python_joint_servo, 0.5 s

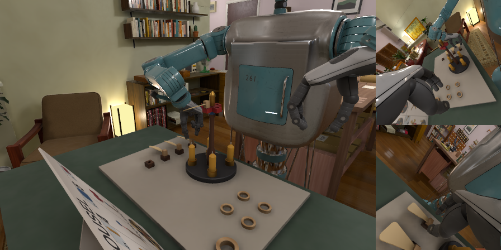R joints 72 34 -79 106 102 -102 -107, 337 -144 67, 4 3 -100, -100 0 -4, 18, tips 15 24 125, 15 70 126, 6 44 74. L joints 112 80 -95 121 113 -63 -27, 404 270 234, 0 0 -100, -42 91 0, 36, tips 15 -21 124, 24 -72 125, 7 -72 125. Torso joints 299. Base. Camera 842 392 382, -63 -69 -36, -74 68 -2
right.servo_j([1.261, 0.594, -1.384, 1.843, 1.787, -1.775, -1.873])
right.gripper.move(0.018)
right.move_thumb(0.015, 0.024, 0.125)
right.move_index(0.015, 0.070, 0.126)
right.move_middle(0.006, 0.044, 0.074)
left.servo_j([1.952, 1.393, -1.662, 2.109, 1.965, -1.093, -0.468])
left.gripper.move(0.036)
left.move_thumb(0.015, -0.021, 0.124)
left.move_index(0.024, -0.072, 0.125)
left.move_middle(0.007, -0.072, 0.125)
torso.move(0.299)
base.move(0.000, 0.000, 0.000)

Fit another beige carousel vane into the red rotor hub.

right.servo_j([1.236, 0.578, -1.402, 1.807, 1.757, -1.765, -1.906])
right.move_thumb(0.016, 0.024, 0.125)
right.move_index(0.015, 0.071, 0.126)
left.gripper.move(0.037)
left.move_index(0.024, -0.072, 0.126)
